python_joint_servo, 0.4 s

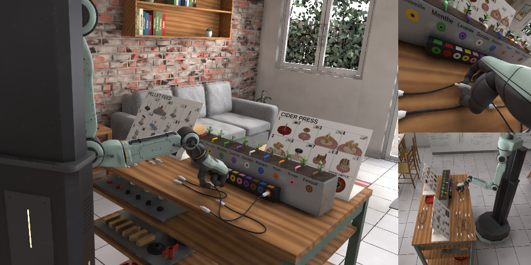R joints 56 -3 102 4 -62 7, 388 -379 868, 11 7 -99, 50 -87 0, 0, tips 21 43 128, 26 68 130, 8 54 76, -14 51 68. Torso joints 767. Base. Camera -909 -567 1468, 94 18 -28, 20 -98 5
arm.servo_j([0.970, -0.047, 1.786, 0.066, -1.087, 0.114])
arm.gripper.move(0.000)
arm.move_thumb(0.021, 0.043, 0.128)
arm.move_index(0.026, 0.068, 0.130)
arm.move_middle(0.008, 0.054, 0.076)
arm.move_ring(-0.014, 0.051, 0.068)
torso.move(0.767)
base.move(0.000, 0.000, 0.000)

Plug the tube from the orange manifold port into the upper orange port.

arm.servo_j([0.962, 0.064, 1.766, -0.171, -1.192, 0.517])
arm.move_thumb(0.025, 0.061, 0.118)
arm.move_index(0.028, 0.052, 0.120)
arm.move_ring(-0.013, 0.051, 0.068)
